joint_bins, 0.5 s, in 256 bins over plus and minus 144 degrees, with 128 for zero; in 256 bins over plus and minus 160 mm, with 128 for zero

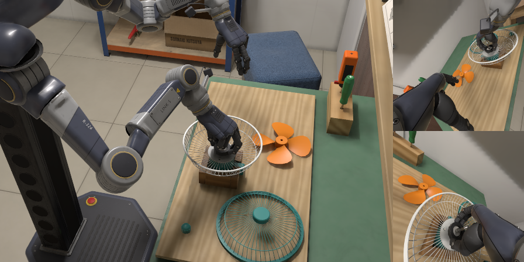R joints 14 58 -80 91 20 -94 81, 512 -14 127, 0 0 -100, 97 -23 0, 39, tips 15 21 124, 24 73 125, 6 76 125, -10 43 56, -22 42 51. L joints 63 52 -57 104 64 -88 -15, 480 258 218, 0 -1 -100, -81 58 0, 96, tips 15 12 123, 24 -106 124, 7 -106 125, -10 -40 66, -21 -39 60. Torso joints 621. Base. Camera 642 -917 1052, -16 70 -69, 98 22 0

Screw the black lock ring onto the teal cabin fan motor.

112 135 131 107 140 111 165 64 129 127 129 128 128 128 128 128 128 128 128 128 128 128 128 128 128 128 128 128 128 128 255 128 128 128 128 128 128 128 128 128 128 128 128 128 128 128 128 128 128 128
